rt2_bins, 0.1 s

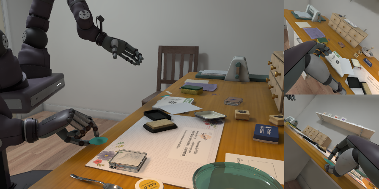R 439 -404 6, 75 24 -62, 59 19 79, 4, tips 15 27 140, 15 57 141, 7 35 80, -9 32 70, -22 32 63. L 527 -1 195, 46 -71 -53, -78 -61 13, 114, tips 15 24 137, 21 -109 141, 4 -109 141, -13 -110 136, -28 -111 118. Camera 585 -1088 307, 0 97 -24, 100 0 -1

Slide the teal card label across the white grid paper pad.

0 128 128 128 128 128 128 247 128 128 128 128 128 128 128 128 128 128 128 128 128 128 128 128 128 128 128 128 128 0 128 128 128 128 128 128 128 128 128 128 128 128 128 128 128
